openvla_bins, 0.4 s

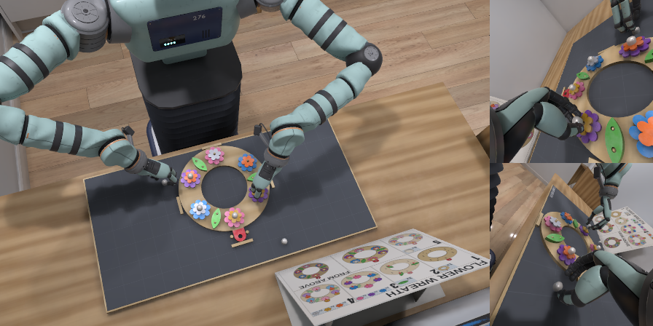R -228 45 1151, -5 41 91, 97 22 -5, 26, tips 12 20 104, 20 59 105, 5 58 105. L 39 70 1132, -4 41 91, 46 -80 38, 9, tips 12 -27 105, 21 -48 106, 5 -49 105. Base. Camera 1128, 5 -41 -91

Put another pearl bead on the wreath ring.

128 131 133 128 128 128 82 128 128 128 128 128 128 128 128 128 127 130 131 128 128 128 0 128 128 128 128 128 128 128 128 128 128 128 128
